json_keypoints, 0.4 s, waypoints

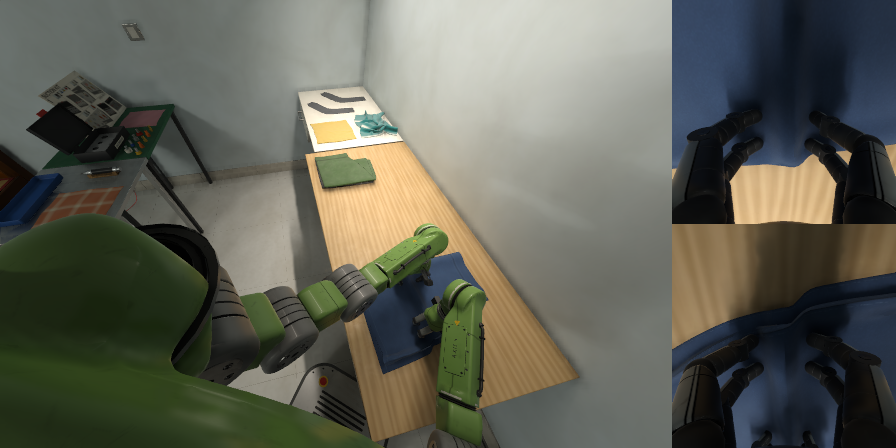R 413 -154 817, 1 0 -100, -63 78 -1, 52, tips 18 -35 146, 18 33 146, -18 33 146, -18 -33 146. L 553 -42 817, 0 1 -100, -62 78 0, 51, tips 18 35 146, 18 -32 145, -18 -33 146, -18 33 146. Base. Camera 98 34 1604, 56 28 -78, 45 -89 0
{"right": {"points": [411.6, -153.8, 937.5, 435.1, -181.9, 817.7, 390.2, -125.9, 817.2], "thumb": [18.3, -35.2, 146.3], "index": [18.4, 32.6, 145.6], "middle": [-18.4, 32.8, 145.7], "ring": [-18.4, -33.1, 145.8]}, "left": {"points": [552.3, -42.7, 937.4, 530.4, -14.0, 817.5, 574.6, -69.8, 817.2], "thumb": [18.3, 35.0, 145.9], "index": [18.4, -32.1, 145.5], "middle": [-18.4, -32.5, 145.7], "ring": [-18.4, 33.4, 146.0]}, "base": [0.0, 0.0, 0.000]}

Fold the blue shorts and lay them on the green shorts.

{"right": {"points": [411.7, -153.6, 934.6, 435.3, -182.6, 814.7, 389.0, -124.9, 814.4], "thumb": [18.3, -33.7, 146.2], "index": [18.4, 32.2, 145.9], "middle": [-18.4, 31.9, 146.0], "ring": [-18.4, -31.8, 146.2]}, "left": {"points": [551.1, -42.5, 933.8, 527.6, -12.3, 814.2, 573.7, -70.3, 813.4], "thumb": [18.3, 33.8, 146.2], "index": [18.4, -31.9, 146.0], "middle": [-18.4, -32.5, 146.1], "ring": [-18.4, 31.8, 146.4]}, "base": [-0.1, -0.1, 0.000]}
